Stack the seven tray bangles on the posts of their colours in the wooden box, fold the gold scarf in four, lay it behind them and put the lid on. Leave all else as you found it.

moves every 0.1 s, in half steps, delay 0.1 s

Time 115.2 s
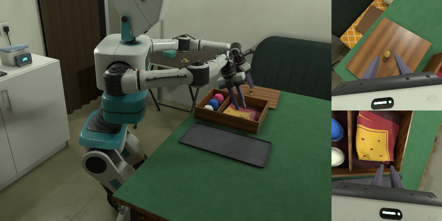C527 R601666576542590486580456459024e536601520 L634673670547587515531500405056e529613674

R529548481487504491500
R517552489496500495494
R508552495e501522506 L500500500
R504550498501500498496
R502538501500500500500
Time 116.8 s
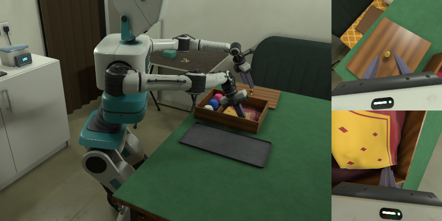C527 R609686571548584476575446461000e534612528 L634673671547587515531500405056e529613674

R518504490
R519504489
R519504489
R519504489
R518500490
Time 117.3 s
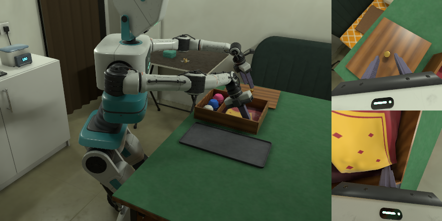C527 R614686569548585476575447461000e534613529 L634673671547587515531500405056e529612674

R509482494
R498458499
R488434504
R477422506e506448480 Le500500500
R463422498503500507500e507446467
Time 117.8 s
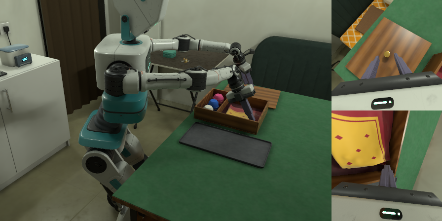C527 R614675568548585476575447461000e535609527 L634673671547587515531500405056e529612674

R449432483507500514540e508452448
R435450465511500524540e504464424 L500500500
R422466451514500530540e500472409
R416474445515500531540
R413476443515502531531
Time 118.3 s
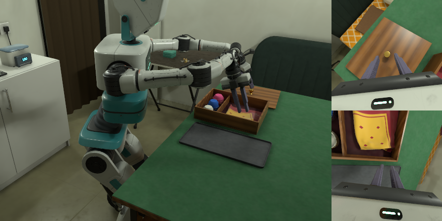C527 R594659559529595486584467457044e535596504 L634673671547587515531500405056e529613674

R412476445514502533500
R413476446514500533500
R413478443514500530500
R414480442511500527500e472502422
R417482441508500517500e465496422
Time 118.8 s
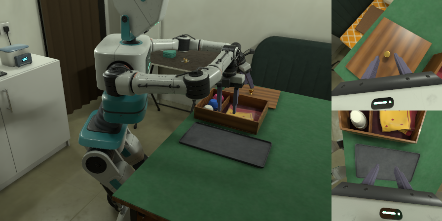C527 R571653543504600499589496455056e530596481 L634673671547587515531500405056e529612674

R419482440
R419484438
R422486440
R436492451
R454494465
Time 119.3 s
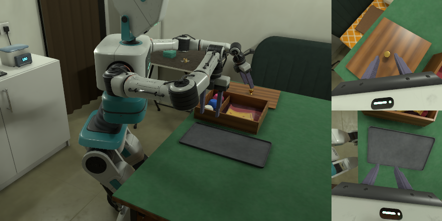C527 R551649529502600500589499455056e519596464 L634673671547587515531500405056e529613674

R476496482
R492500495
hold
R500502500
R500500500499500502500
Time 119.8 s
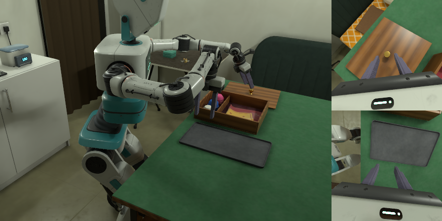C527 R547648525501600500589500455056e515596459 L634673671547587515531500405056e529613674

hold
hold
hold
L508514503
L517528504
L521536504
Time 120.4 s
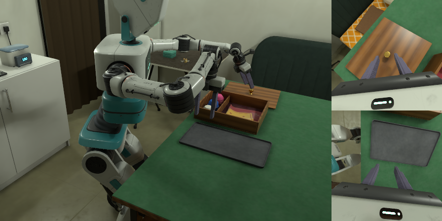C527 R547648525500600500589500455056e515596459 L635674671547587515531500405056e529613673

L518536505
L518532505
L517528504
L508516503
L503504502
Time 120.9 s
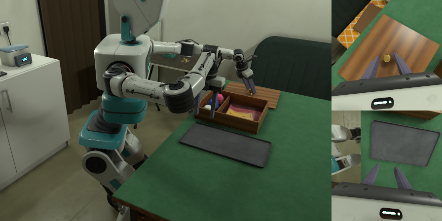C527 R547648525500600500589500455056e515596459 L640683672547587515531500405056e534617664

R500500500
L501500498500500500460
L500500500500500500460
L500500500500500500460
hold
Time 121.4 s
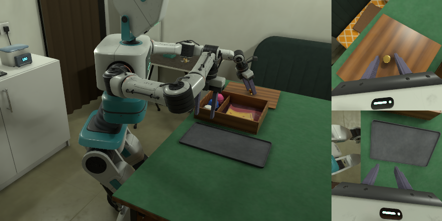C527 R547648525500600500589500455056e515596459 L640684672547587515530500405056e534617663

L500500500500500500460
L500500500500500500469
hold
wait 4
L500474500
L500446500
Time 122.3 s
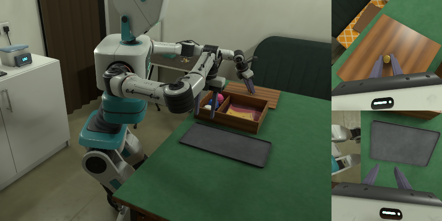C527 R547648525500600500589500455056e515596459 L640684672547587515530500405027e534617663

L503418499
L499410497
L499408497
L497416491
L480438465
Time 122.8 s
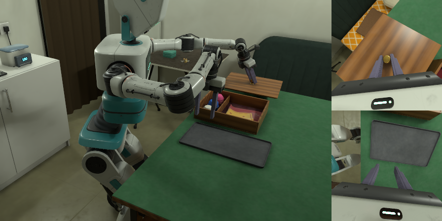C527 R547648525500600500589500455056e515596459 L640665672546587515530500405027e534608665

L461464439
L449486424
L445496416497504501500
L444500414
L444502414
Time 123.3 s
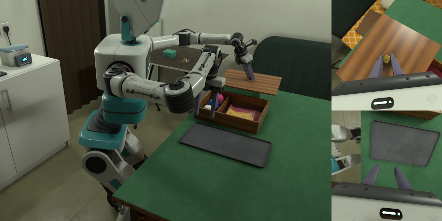C527 R547648525500600500589500455056e515596459 L628656654547587515530500405027e528605675

L444502414500502500500
L446500415500504500500
L446500415
L447500413
L445500412
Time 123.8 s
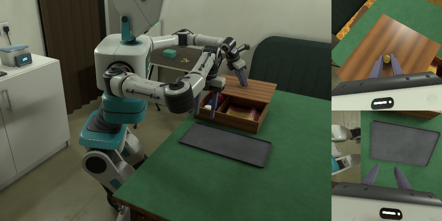C527 R547648525500600500589500455056e515596459 L615657633547587514529500404027e528605675

L444500414500504500500
L450502420
L455508430
L468518450499502502500
L482524472
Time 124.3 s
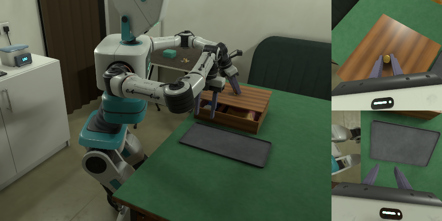C527 R547648525500600500589500455056e515596459 L601659610548587514528500404027e533605667

L492516490
hold
L500496500
hold
L500496500
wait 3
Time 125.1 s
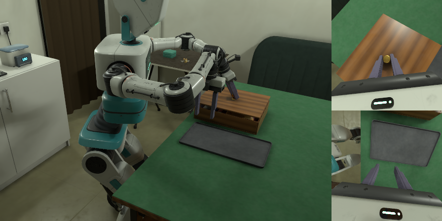C527 R547648525500600500589500455056e515596459 L599663607547587513527500404027e534607665

L500506500501500498500
L500516500
L498518499
L498516499
L497514501
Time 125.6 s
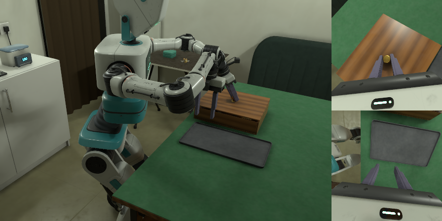C527 R547648525500600500589500455056e515596459 L599667607548587513527500404027e534609665

L499512502
hold
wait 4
L500508500499500502529
L500506500
hold
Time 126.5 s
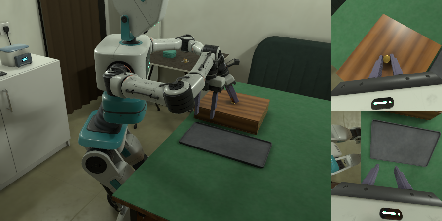C527 R547648525500600500589500455056e515596459 L599668607548587513527500404027e534610665

L497502501
L487482498
L474456495
L462442497
L448438502
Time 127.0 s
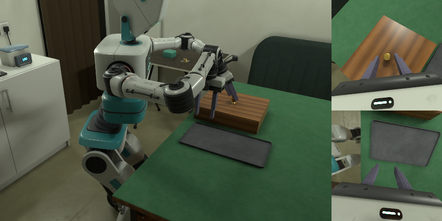C527 R547648525500600500589500455056e515596459 L595662606548587513527500404056e533608666

L435438512
L425442520502500501500
L420448524
L422450525e476468532
L436460521e476456525
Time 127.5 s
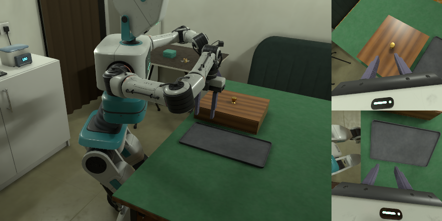C527 R547648525500600500589500455056e515596459 L575646610548587513526500403056e529600673

L452472514e479454517
L474486507
L491496503
hold
hold
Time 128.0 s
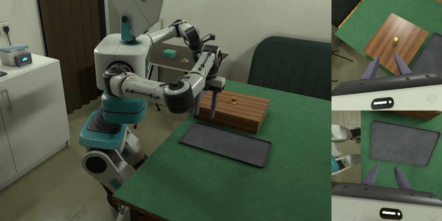C527 R547648525500600500589500455056e515596459 L567640613548587513526500404056e524592678

hold
hold
hold
hold
hold
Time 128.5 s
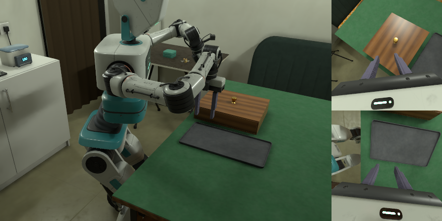C527 R547648525500600500589500455056e515596459 L567640613547587513527500404056e525592678

hold
hold
hold
hold
hold
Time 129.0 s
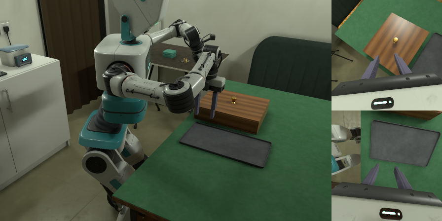C527 R547648525500600500589500455056e515596459 L567640613547587513527500404056e525592678

done
